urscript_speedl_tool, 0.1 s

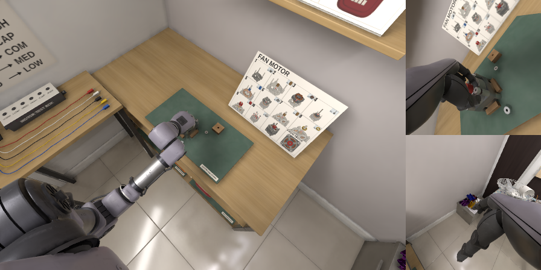R 430 587 -134, 12 94 32, 94 0 -35, 96, tips 15 -12 123, 26 105 124, 5 106 125, -16 106 122, -40 102 103. L -77 728 406, -15 93 33, -72 13 -69, 8, tips 15 -30 124, 22 -63 125, 5 -44 67, -12 -42 59, -28 -39 53. Base. Head 43 63. Camera 833, 0 89 45, 100 0 0

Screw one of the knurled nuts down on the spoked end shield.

speedl(in_tool([0.000, 0.000, 0.000, 0.00, 0.00, 0.00]), a=5) # right
rq_move(0) # right
set_thumb([0.000, 0.000, 0.000]) # right
set_index([0.000, 0.000, 0.000]) # right
set_middle([0.000, 0.000, 0.000]) # right
set_ring([0.000, 0.000, 0.000]) # right
set_little([0.000, 0.000, 0.000]) # right
speedl(in_tool([0.007, 0.004, -0.003, -0.44, -0.18, -1.11]), a=5) # left
rq_move(232) # left
set_thumb([0.000, -0.017, 0.010]) # left
set_index([0.001, 0.002, 0.010]) # left
set_middle([0.000, -0.002, 0.034]) # left
set_ring([0.000, 0.008, 0.028]) # left
set_little([0.006, 0.008, 0.028]) # left
set_base([0.000, 0.000, 0.00])
set_head([0.00, 0.00])
